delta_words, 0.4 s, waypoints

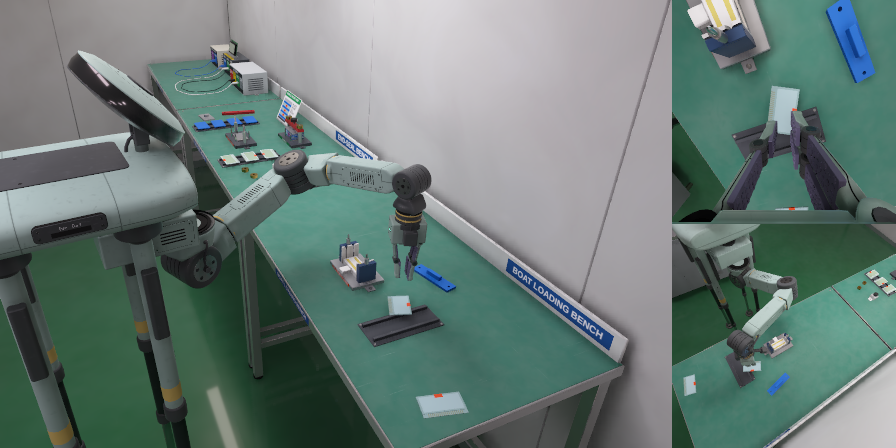R 180 755 1116, 0 100 1, 100 0 8, 17. Base. Camera 870, 1 49 87, 100 -1 0

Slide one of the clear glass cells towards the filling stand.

R down 56 tipaway 0 open 1 B500500500
